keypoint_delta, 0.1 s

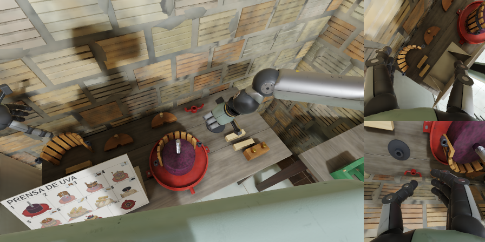R 136 603 402, -24 91 34, -81 0 -58, 28, tips 0 -24 145, 23 22 147, 0 22 147, -23 22 147. L -500 486 304, 24 91 34, 82 -1 -57, 126, tips 0 76 145, 23 -74 147, 0 -74 147, -23 -74 147. Base. Camera 873, 0 84 54, 100 0 0

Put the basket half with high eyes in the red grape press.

R500500500496500497503500502t500500500i500500500m500500500r500501501 L503523513463522488496487511t500494500i500506500m500506500r500506500 B500500500
